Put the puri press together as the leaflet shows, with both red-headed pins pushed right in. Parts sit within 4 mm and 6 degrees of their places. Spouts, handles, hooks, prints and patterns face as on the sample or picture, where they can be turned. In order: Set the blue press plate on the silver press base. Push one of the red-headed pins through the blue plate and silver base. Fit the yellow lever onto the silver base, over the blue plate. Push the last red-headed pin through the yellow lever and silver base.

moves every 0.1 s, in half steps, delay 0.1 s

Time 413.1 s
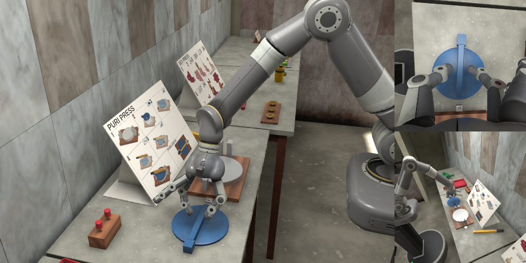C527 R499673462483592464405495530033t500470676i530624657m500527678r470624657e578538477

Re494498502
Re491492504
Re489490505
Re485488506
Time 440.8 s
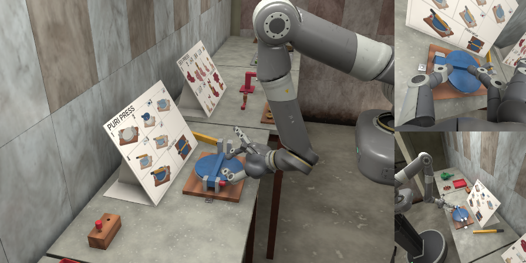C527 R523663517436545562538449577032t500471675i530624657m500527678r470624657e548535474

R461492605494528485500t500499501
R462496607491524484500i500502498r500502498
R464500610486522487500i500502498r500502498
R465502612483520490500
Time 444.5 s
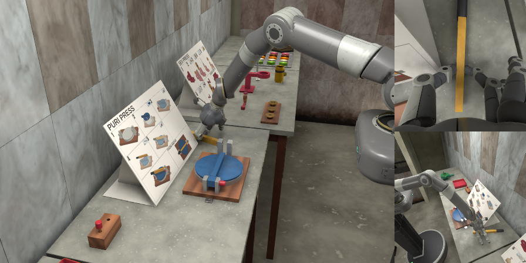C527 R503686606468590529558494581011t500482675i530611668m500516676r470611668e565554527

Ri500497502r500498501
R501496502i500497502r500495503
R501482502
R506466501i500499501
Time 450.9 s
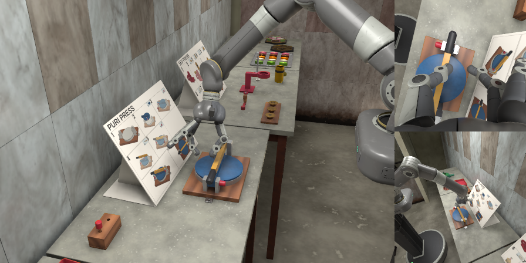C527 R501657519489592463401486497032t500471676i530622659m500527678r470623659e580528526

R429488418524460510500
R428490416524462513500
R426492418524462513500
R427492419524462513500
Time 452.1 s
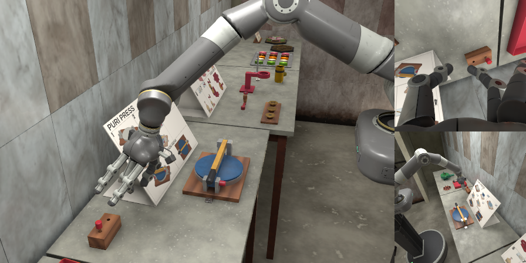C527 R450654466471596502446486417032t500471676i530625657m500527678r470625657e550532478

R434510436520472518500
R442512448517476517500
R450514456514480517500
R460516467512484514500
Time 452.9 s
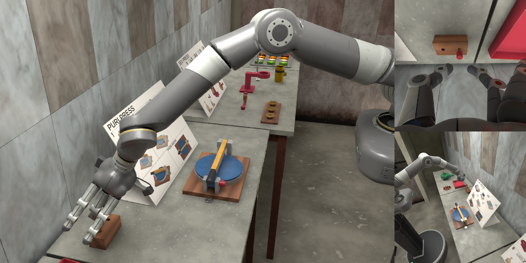C527 R431660450454588509471495404032t500471676i530625657m500527678r470625657e544544461

hold
hold
hold
R494520502
R490540502
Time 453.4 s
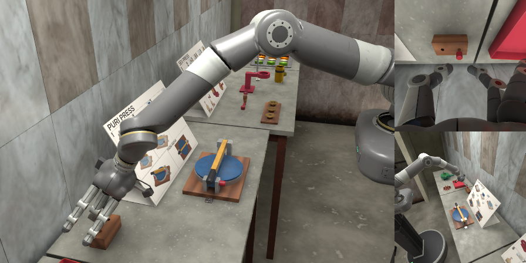C527 R431661450453588509471495404032t500471676i530625657m500527678r470625657e543545461

R488550504
R490542502t500504500m500496500
R494530502t500512500m500489500
R496518501m500489500
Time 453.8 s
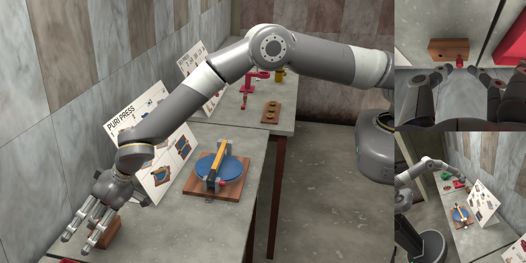C527 R429671450453588509471495404029t500473676i530625657m500525678r470625657e540554460

R498508501t500504499i500499500m500495499r500499501
Rt500512495i500497503m500482492r500495505
Rt500520491i500494505m500468484r500493506
R498500501t500526487i500492506m500461478r500493506
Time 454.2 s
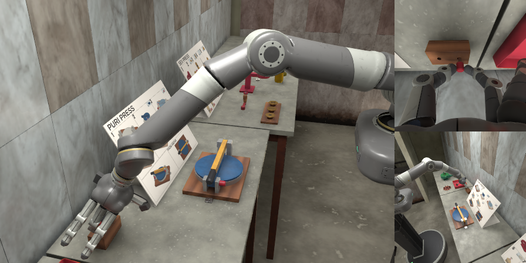C527 R428672450453588509471495404013t500480675i530623658m500517677r470623659e540554460

Rt500526487i500490508r500492506
Rt500526487i500493505m500462478r500492506
Ri500497502r500492506
Ri500499501m500461478r500492505
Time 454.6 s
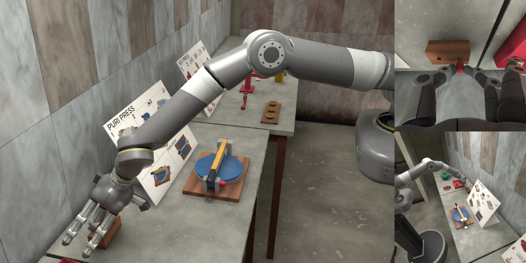C527 R428672450453588509471495404011t500482674i530609670m500516677r470613666e540555460

Ri500501499r500492505
hold
R500496500r500493504
R500482500i500497502
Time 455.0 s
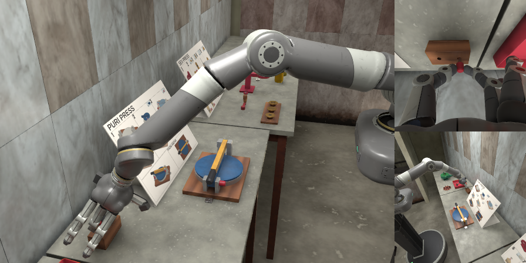C527 R428672450453588509471495404011t500482674i530608670m500516677r470605672e540555460

R503466501i500495503
R505450504r500497501
R512440511
R538448537494508502500i500498501r500497501
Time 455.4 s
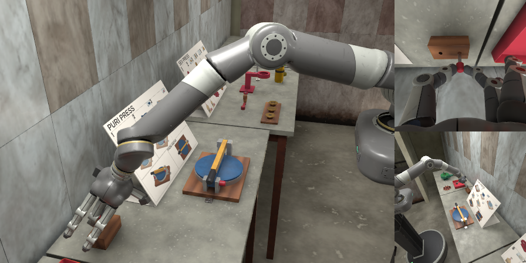C527 R429664451453588509472495404011t500482674i530603673m500516677r470599675e543546462

R566462564486516505500i500498501r500496502
R578474575477526509500
R577482569471532510500
R570490563468536510500i500498501r500499500
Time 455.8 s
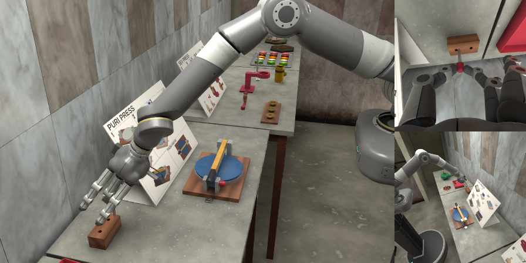C527 R443656464449586505458480411011t500482674i530602674m500516677r470595676e552528469

R569494561466538511500
R571494560467538513500
R571494560467538513500
R570496559467536513500
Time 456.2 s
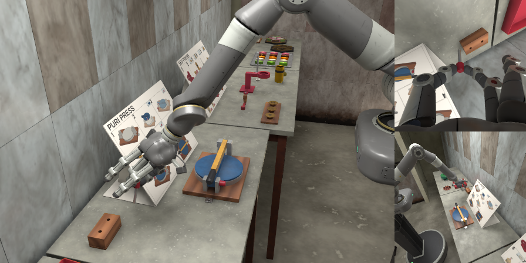C527 R458654478441581500439455435011t500482674i530600674m500516677r470594676e559518474

R571498560467538513500e527478542
R573500559467538516500e526482545
R574500558467536516500e526488555
R574502558469536514500e527492564
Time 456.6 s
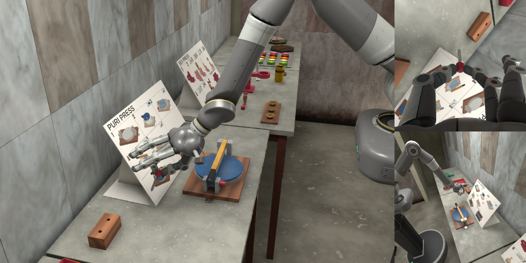C527 R474653491432573499431435469011t500482674i530600674m500516677r470594676e565514484

R574502558469536514500e528498568
R575504560469536514500
R577506559468536517500
R577508559468536517500
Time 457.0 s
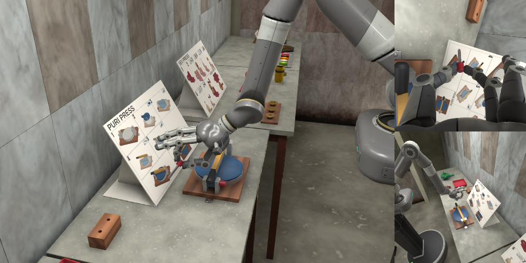C527 R491653504424565503435424506011t500482674i530600674m500516677r470595676e572514500

R577508559470538516500
R579508557470536516500
R580510556468536517500
R581514558468536517500
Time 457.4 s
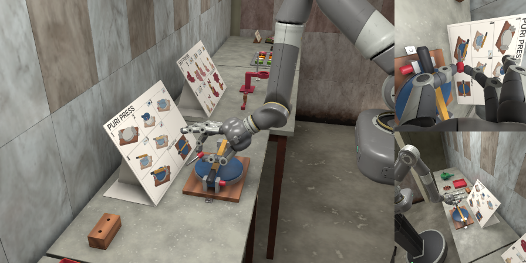C527 R509655517418556511452422541011t500482674i530600674m500516677r470595676e581519518

R580516559471536518500
R580516559471536518500
R581516558471536518500
R583520560471538518500
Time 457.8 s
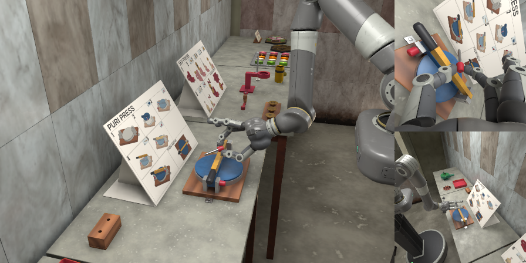C527 R527658531416549523478431569011t500482674i530600674m500516677r470595676e594528536

R580524559471538518500e574552565
R575524555473534517500
R568526553477532516500
R557528548480528514500
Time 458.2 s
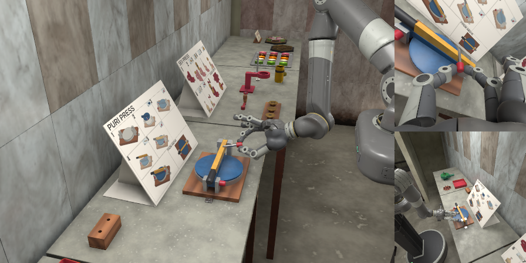C527 R544663543418545536508447584011t500482674i530600674m500516677r470595676e611539549

R545530540484524511500
R527530532487518509500
R513528525488514508500
R501522516491510504500
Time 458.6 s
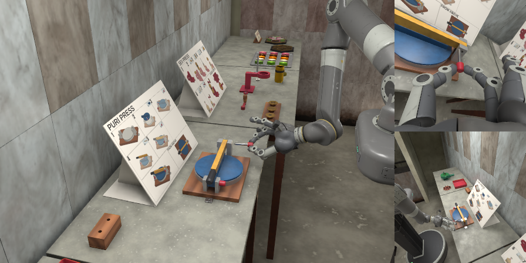C527 R553669552421543544527459587011t500482674i530600674m500516677r470595676e621548555

R496514508496508501500
R496506501
hold
hold
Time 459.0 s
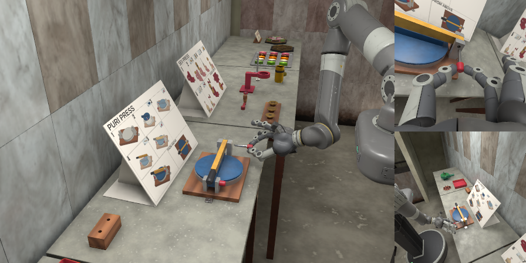C527 R552672554423543547531462587011t500482674i530600674m500516677r470595676e621551555

R496500501
R488500501499500503500
R482500503
R480500506500500500500
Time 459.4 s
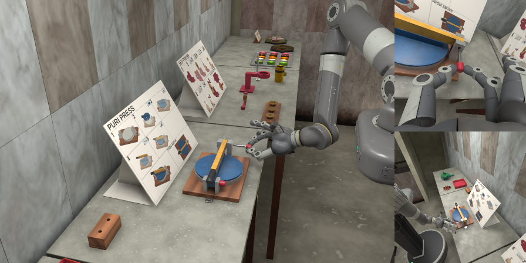C527 R550672554422542546532463587011t500482674i530600674m500516677r470595676e620551556

R471500508
R461500510e468494493
R449498514
R440498515
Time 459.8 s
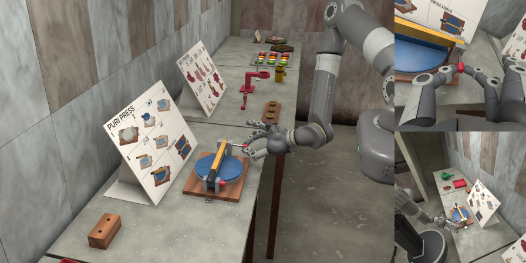C527 R545672556423543547532463587011t500482674i530600674m500517676r470595676e616550554

R446498513
R456498511
R465500509
R471500508
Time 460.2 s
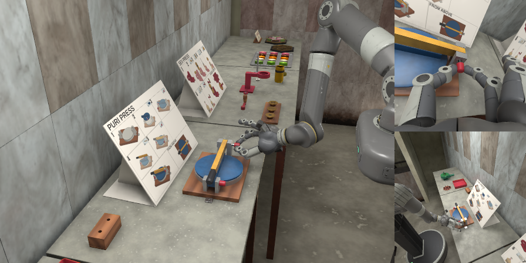C527 R539672557423543547532463587011t500482674i530600674m500517676r470595676e612550554

hold
hold
hold
R477500506
R473500507
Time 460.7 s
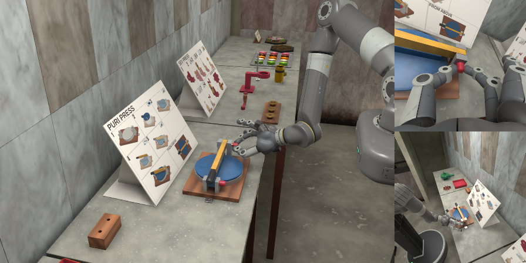C527 R537672558423543547532463587011t500482674i530600674m500517676r470595676e612550553

R473500507
R476498507
hold
hold
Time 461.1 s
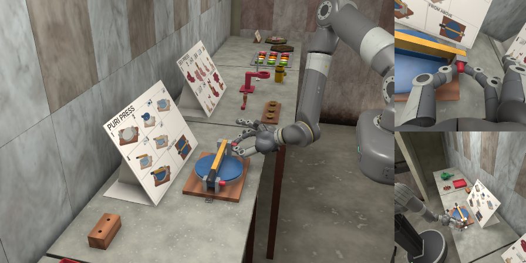C527 R537672558423543547532463587011t500483674i530600674m500517676r470595676e611550553

hold
R486500505t500513495i500499500m500478491
R494500502t500501500i500499500m500499500
R494500502t500499500i500501500m500501500
Rt500498500i500501500m500501500
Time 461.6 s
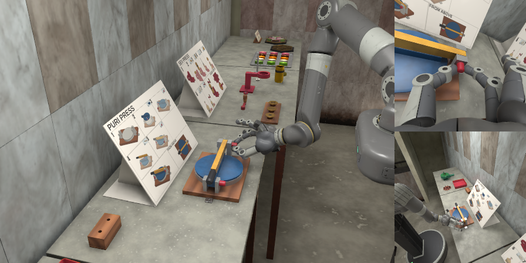C527 R537672558422543546532463587014t500481674i530600674m500519677r470595676e612550553

hold
hold
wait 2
R501500502m500498499
R503502501t500500499
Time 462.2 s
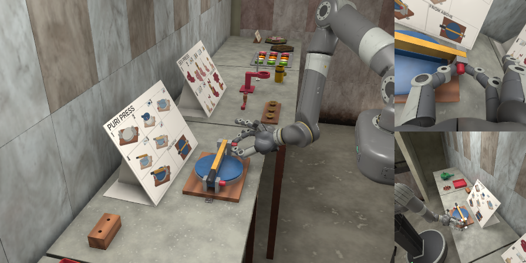C527 R536672558422543546532463587017t500480674i530600675m500520677r470595676e611550553

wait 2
R500500500
Rt500501500
R503494498t500489501i500509494m500510500r500511494
R510484493t500485502i500516489m500514501r500517491
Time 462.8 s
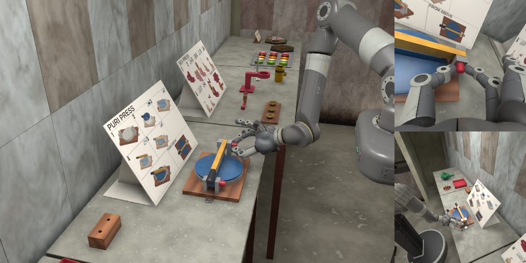C527 R537672558422543546532463587017t500479674i530600674m500519677r470595676e612550553

R519470489t500486502i500518487m500513501r500517491
R524456486t500493501i500515489m500506501r500515490
R521448485i500510492r500514490
R518448487i500506495r500511491
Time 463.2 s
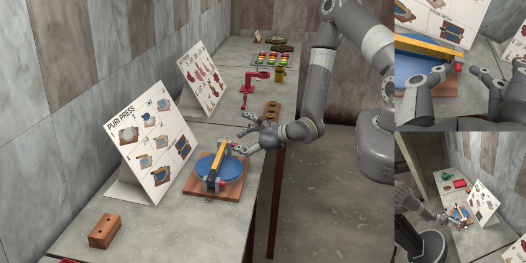C527 R541664555422543546532463587043t500466675i530620661m500532678r470615665e616541551

R515454490r500507494
R512460492i500502498
R508470494e505466482
R507480495r500503497e501476487
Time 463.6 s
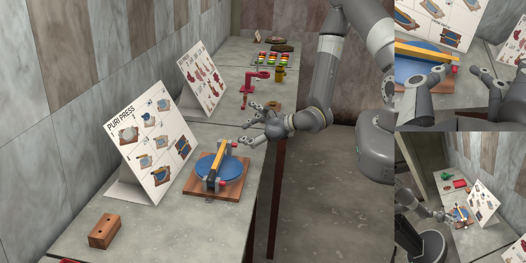C527 R544655553422543546532463587043t500466675i530624657m500532678r470620661e618531546

R503490498
hold
Rr500503497
hold
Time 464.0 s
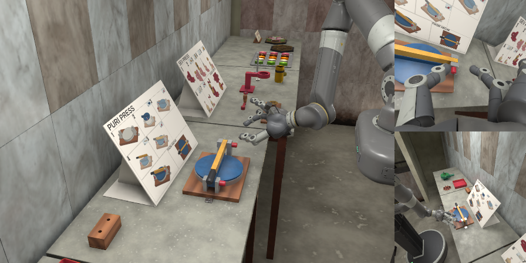C527 R545653553422543546532463587043t500466675i530624657m500532678r470619662e618530546

R500498500r500503497
Rr500507494
Rr500507494
Rr500508493
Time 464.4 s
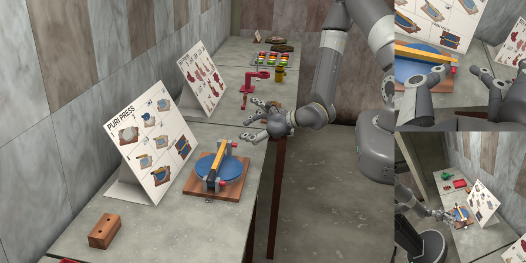C527 R545653553422543546532463587043t500466675i530624657m500532678r470622660e619530546

Rr500503497
hold
hold
hold
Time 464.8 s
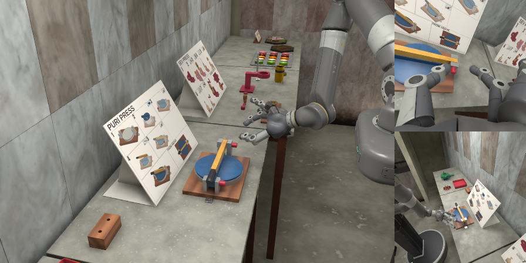C527 R545653553422543546532463587043t500466675i530624657m500532678r470624657e619530546

hold
hold
hold
hold
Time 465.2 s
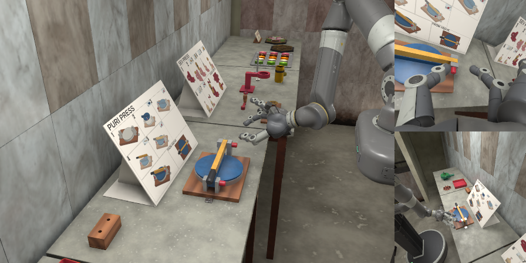C527 R545653553422543546532463587043t500466675i530624657m500532678r470625657e619530546

hold
hold
hold
hold
